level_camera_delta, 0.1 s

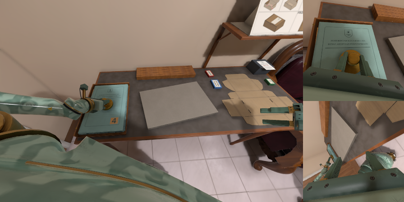R 505 404 204, -64 67 38, 60 74 -31, 70. L -283 492 355, 15 70 70, 98 -1 -20, 33. Base. Head 22 54. Camera 573, 0 81 58, 100 0 0

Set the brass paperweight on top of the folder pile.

R500500500 L500503499500500500490 B500500500
